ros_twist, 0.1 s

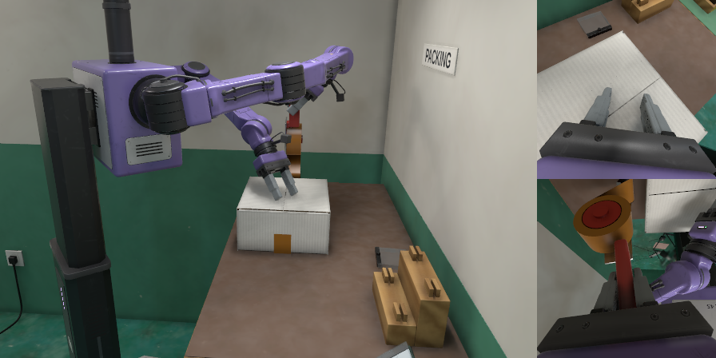R 573 -20 355, -40 53 -74, -62 -76 -21, 26. L 427 -189 148, 6 -64 -76, -100 -10 0, 50. Base. Camera -286 -1157 601, 53 78 -32, 83 -56 1

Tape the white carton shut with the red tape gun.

right_twist: {linear: {x: -0.010, y: 0.040, z: -0.102}, angular: {x: -0.28, y: 0.12, z: -0.08}}
right_gripper: {position: 0.016}
left_twist: {linear: {x: 0.000, y: 0.000, z: 0.000}, angular: {x: 0.00, y: 0.00, z: 0.00}}
left_gripper: {position: 0.050}
cmd_vel: {linear: {x: 0.000, y: 0.000}, angular: {z: 0.00}}
